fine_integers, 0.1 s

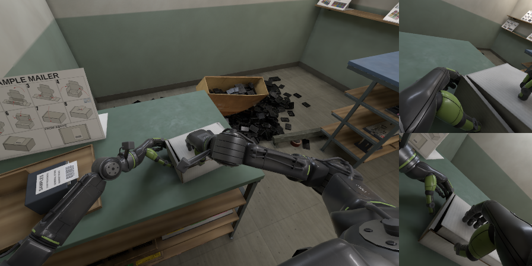R 446 -140 961, 19 2 -98, 97 14 19, 46, tips 15 17 124, 21 78 125, 4 77 125, -13 78 122, -27 80 109. L 533 -62 900, -16 -82 -55, -98 21 -2, 88, tips 15 5 125, 21 -97 126, 4 -99 125, -13 -99 122, -27 -96 107. Base. Head -20 45. Camera 100 -28 1430, 66 -24 -71, -34 -94 0
44581,-13973,96127,19705,22656,2130,4587,1494,1664,12418,2083,7764,12513,428,7739,12499,-1275,7775,12152,-2739,8008,10924,53329,-6164,89952,14175,-17720,7852,8757,1453,458,12473,2097,-9746,12568,442,-9851,12525,-1263,-9863,12166,-2710,-9595,10651,0,0,0,-3475,7855

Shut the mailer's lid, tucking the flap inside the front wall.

44519,-14045,95557,20234,23233,900,4649,1507,1624,12419,2122,7775,12515,338,7754,12504,-1272,7806,12154,-2743,8034,10921,53308,-6166,89933,14162,-17725,7846,8693,1459,455,12476,2096,-9647,12568,446,-9856,12520,-1258,-9882,12163,-2779,-9870,10505,-7,0,1,-3449,7855
